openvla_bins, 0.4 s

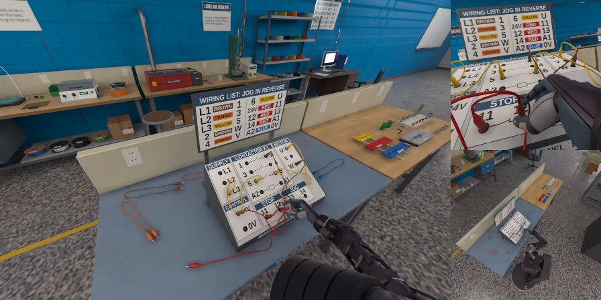R 241 236 671, -84 22 50, 8 -86 51, 12, tips 13 22 104, 13 57 105, 6 36 59, -8 34 54, -18 34 48. Base. Head -43 35. Camera 670, 0 -82 -58

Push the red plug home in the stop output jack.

130 124 113 131 177 102 50 128 130 128 129 127 128 128 128 131 128 128 128 128 128 129 128 128 128 128 128
